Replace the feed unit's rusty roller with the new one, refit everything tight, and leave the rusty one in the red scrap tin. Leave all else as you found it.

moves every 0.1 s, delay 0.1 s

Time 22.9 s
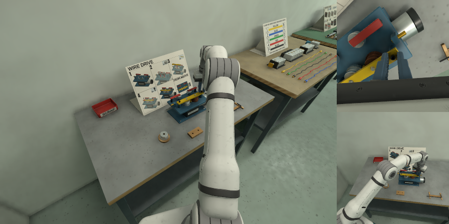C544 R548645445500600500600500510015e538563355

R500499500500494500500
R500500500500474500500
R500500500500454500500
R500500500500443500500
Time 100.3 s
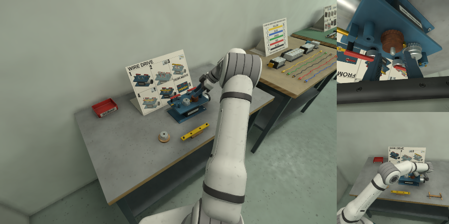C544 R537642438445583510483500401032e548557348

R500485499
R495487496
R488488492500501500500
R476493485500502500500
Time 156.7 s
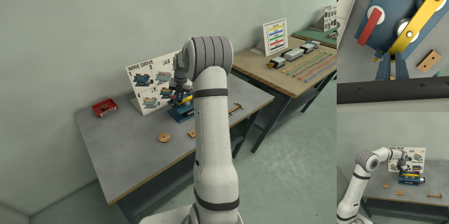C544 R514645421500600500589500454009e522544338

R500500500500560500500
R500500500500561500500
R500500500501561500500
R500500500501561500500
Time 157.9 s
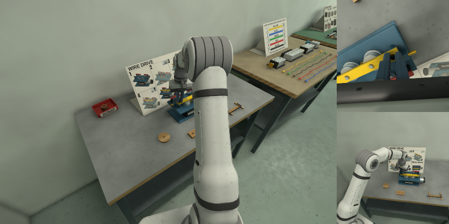C544 R514645421501600500401501514009e522544338

R500500500500561501500
R500500500500561501500
R500500500500561501500
R500500500500561500500
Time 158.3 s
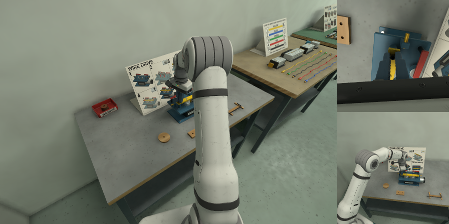C544 R514645421500600500440500580009e522544338

R500500500501561500500
R500500500501561500500
R500500500500561500500
R500500500500561500500
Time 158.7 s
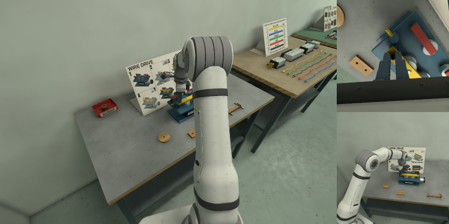C544 R514645421500600500525500597009e522544338

R500500500500561500500
R500500500500561500500
R500500500501557500500
R500500500501536500500
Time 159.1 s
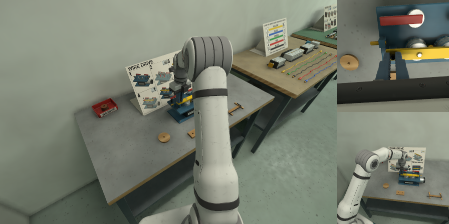C544 R514645421500600500590500543009e522544338

R500500500500509500515
R500500500500477500507
R500500500500453500500
R500499500500442500500
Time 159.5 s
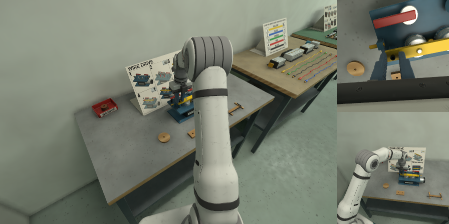C544 R514645421500600500578500562016e522544338

R500499500500439500500
R500500500500439500500
R500500500500439500500
R500500500500439500500
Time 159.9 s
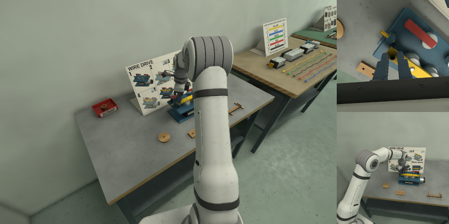C544 R514645421500600500500500600016e522544338

R500500500500439500500
R501500499500439499500
R501500499500439499500
R500499500500439500500
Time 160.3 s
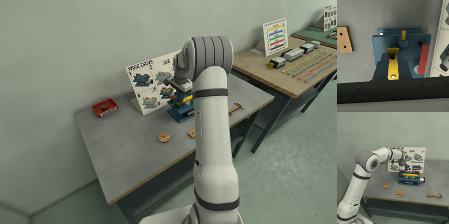C544 R515645421500600500422500562016e522543338

R500499500500439500500
R500500500500439499500
R500500500500439499500
R500500500499439500500
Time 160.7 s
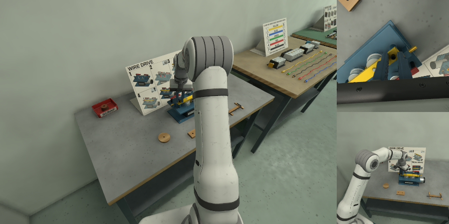C544 R514645421500600500403500477016e523543338

R500500500499439500500
R500500500500439500500
R500500500501439500500
R500499499500439500500
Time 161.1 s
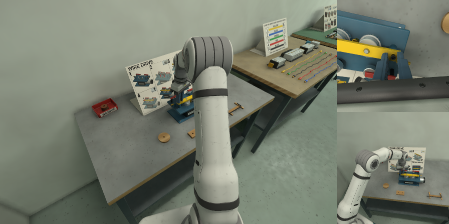C544 R514645421500600500468500405016e523544338

R500499499500439499500
R500500500500439499500
R500500500500439500500
R500500500500439500500
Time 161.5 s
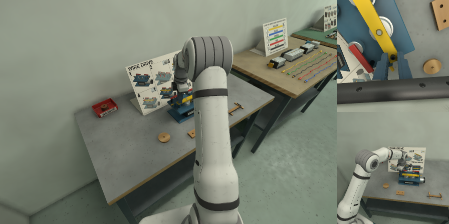C544 R514645421500600500544500410016e522544338

R500500500500439500500
R500499500500439500500
R500500500500443500500
R500500500500464500500
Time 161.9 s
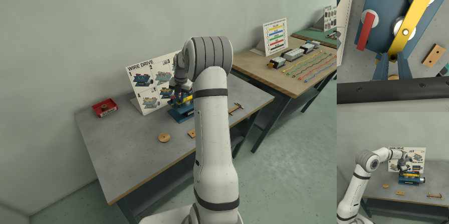C544 R514645421500600500597500477016e522544338

R500500500500487500500
R500499500500498500500
hold
R500500499500500500484
R500500500500501500500
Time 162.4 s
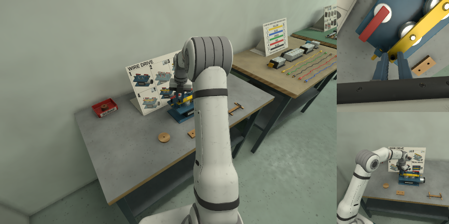C544 R514645421500600500599500489016e522544338

R500500500500506500500
R500500500500526500500
R500500499501546500500
R500500499501557500500
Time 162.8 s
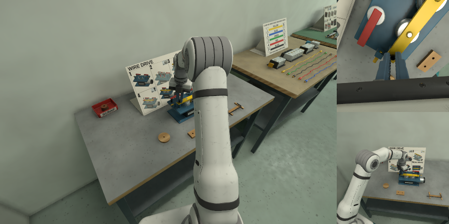C544 R514645421500600500589500454008e522544338

R500500500500560501500
R500500500500561501500
R500500500500561500500
R500500500500561500500
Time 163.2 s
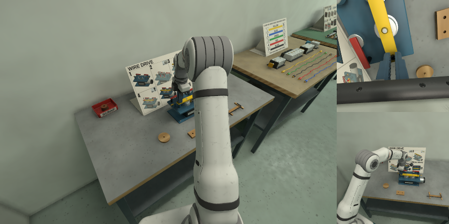C544 R515645421500600500520500402008e522543338

R499500500500561501500
R499501500500561501500
R499501500500561501500
R500501501500561500500
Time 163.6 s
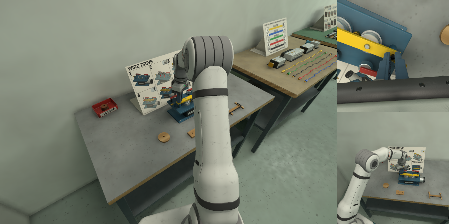C544 R514645421500600500436500423008e522544338

R500500501500561500500
R500500501500561501500
R500501501501561501500
R500501501501561500500
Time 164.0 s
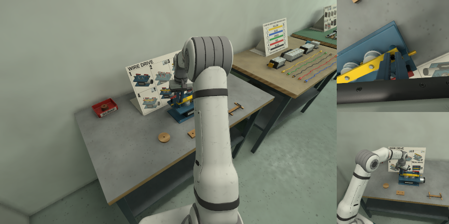C544 R514645421500600500401500514008e523544338

R500501501500561500500
R500501501500561500500
R501501501500561500500
R501501501501561500500
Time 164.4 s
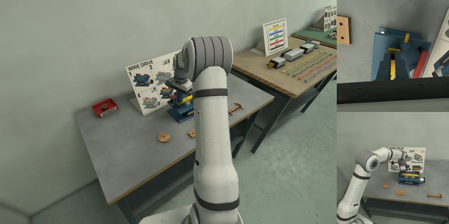C544 R514645421500600499440501580008e522544338

R501501501501561500500
R501501501500561500500
R501501500500561500500
R501501500501561500500
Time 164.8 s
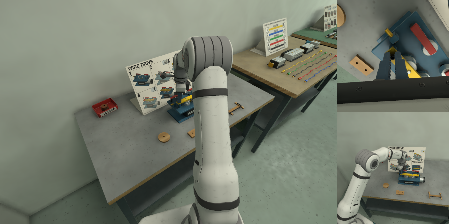C544 R514645421500600499525500597008e522544338

R501501500501561500500
R501501500500561500500
R501501500500557500500
R501501500500536500500
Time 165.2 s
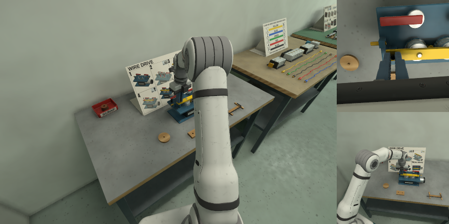C544 R514645421500600500590500543008e523544338

R501501500500509500514
R500501500500477500508
R500501500500453500500
R500500500500442500500
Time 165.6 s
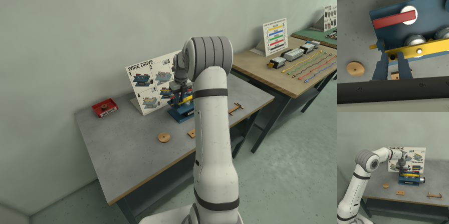C544 R514646421500600500571500570016e522544338

R500499499500439500500
R500499499500439500500
R500499500500439499500
R500500500500439499500
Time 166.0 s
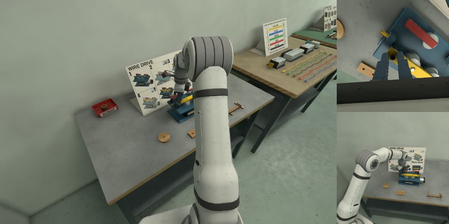C544 R514645421500600500500500600016e522544338

R500500500500439500500
R500500500500439500500
R500499500500439500500
R500499500500439500500
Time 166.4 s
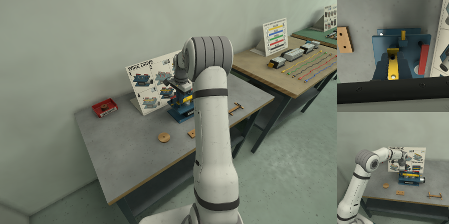C544 R514645421500600500422500562016e522544338

R501500500500439500500
R501500500500439499500
R500500499500439499500
R499500500500439499500
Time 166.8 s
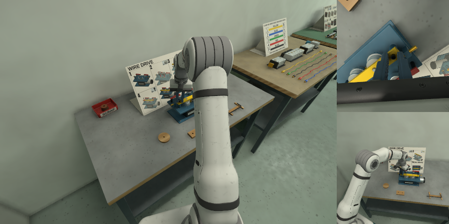C544 R514645421500600500403500478016e523544338

R500500500500439500500
R500500500500439500500
R500499500500439500500
R500499500500439499500
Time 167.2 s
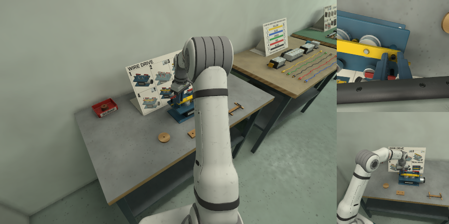C544 R514645421500600500457500410016e523544338

R500500500500439499500
R500500499500439500500
R500500499500439500500
R500500500500439499500
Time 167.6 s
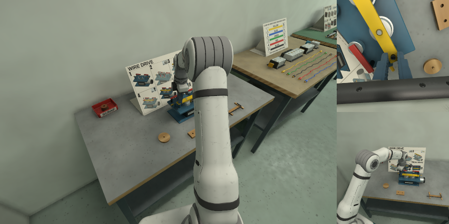C544 R514645421500600500544500410016e523544338

R500500500500439499500
R500500500500439500500
R501499500500443500500
R500499500500464500500
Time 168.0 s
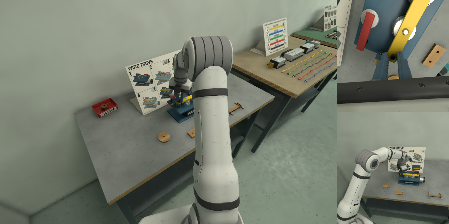C544 R514645421500600500597500477016e522544338

R500500500500486500500
hold
hold
R500500500500502500484
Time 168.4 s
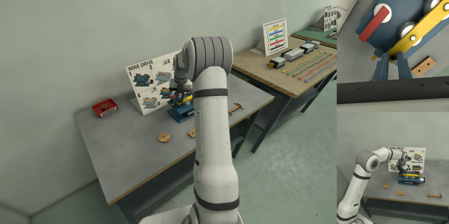C544 R514645421500600500599500489016e522544338

R500499500500506500500
R500499500500522500500
R500499499500540500500
R500499499500550500500
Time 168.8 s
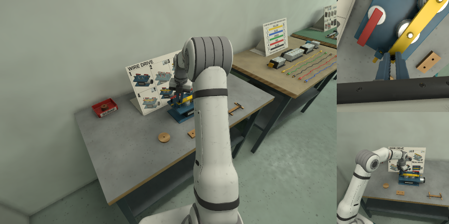C544 R514645421500600500587500450009e522544338

R500499500500552500500
R500499500500552500500
R500499500500553500500
R500499500501553500500
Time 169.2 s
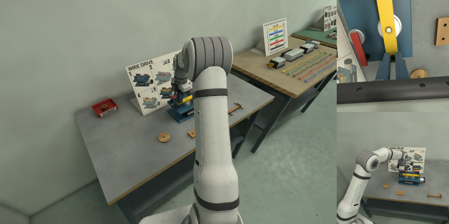C544 R515645421500600500536499407009e522544338

R499499500501553500500
R499499500500553501500
R499499500500553501500
R499499500500553500500
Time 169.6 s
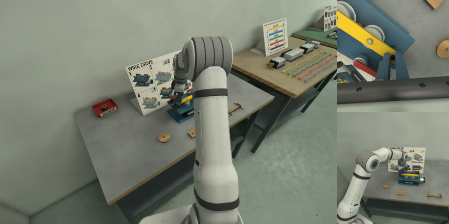C544 R514645421500600500451500413009e522544338

R499499501500552500500
R500499501501552500500
R500499501501553500500
R500499501501553501500
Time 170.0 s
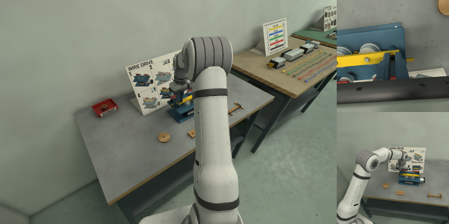C544 R514646421500600499407500463009e522544338

R500499501501553501500
R500499501501553500500
R500499501500553500500
R500499501500553500500
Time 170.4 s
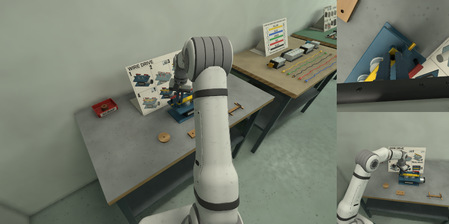C544 R514646421500600500408500539009e522544338

R501499501501553500500
R501499501501552500500
R501499501501552500500
R501499501501553500500
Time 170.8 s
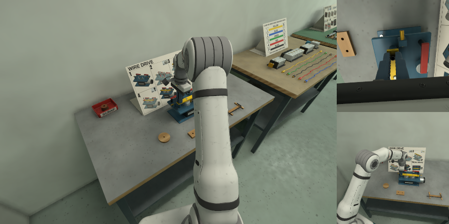C544 R514646421500600500461501592009e522544338

R501499501501553500500
R501499500501553500500
R501499500501553500500
R501499500500553500500
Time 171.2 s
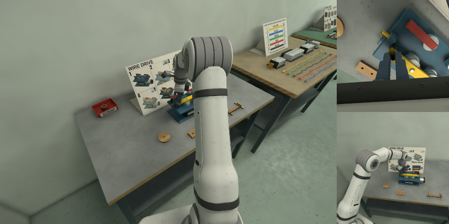C544 R514646421500600500538500593009e522544338

R501499500500553500500
R501499500500553500500
R500499500501550500500
R500499500501532500500
